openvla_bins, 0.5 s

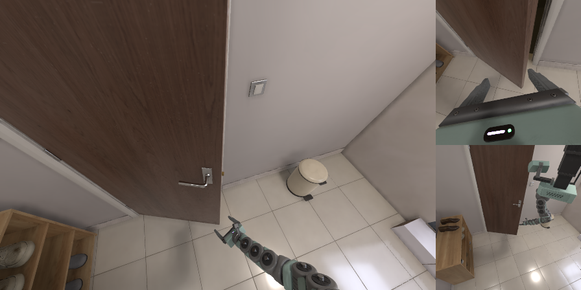R 33 473 962, -46 1 89, 75 -54 39, 100. Base. Head -65 53. Camera 1677, 0 -61 -80

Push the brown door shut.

76 72 93 150 155 189 86 128 128 128 128 128
